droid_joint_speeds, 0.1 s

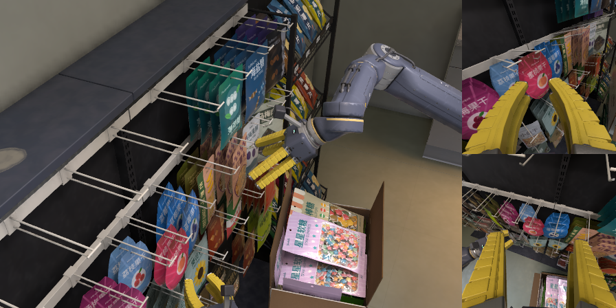R joints 116 9 -91 85 -143 95 -127, 729 67 1364, 79 6 -62, 0 -100 -9, 110. L joints 62 38 -51 61 -60 51 -96, 844 238 1108, 56 -82 -13, -83 -54 -16, 36. Camera 637 995 2135, 13 -77 -62, -99 -16 -1

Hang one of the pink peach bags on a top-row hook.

[0.00, 0.00, 0.00, 0.00, 0.00, 0.00, 0.00, 0.00, 0.16, -0.30, -0.03, -0.49, -0.03, 0.06, -0.14, 0.68]
